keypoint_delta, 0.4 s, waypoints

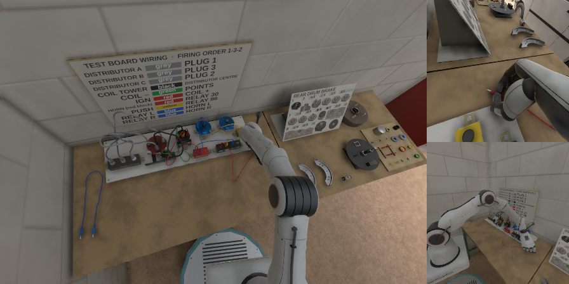R 372 989 483, -4 92 39, 92 18 -35, 0, tips 25 51 154, 27 77 156, 9 62 100, -14 58 89, -30 57 80. Base. Camera 989, 10 89 44, 99 -11 0

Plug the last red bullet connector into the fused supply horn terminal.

R499486501501501498501501499t500508497i500493497m500500495r500502495l500501497 B500500500
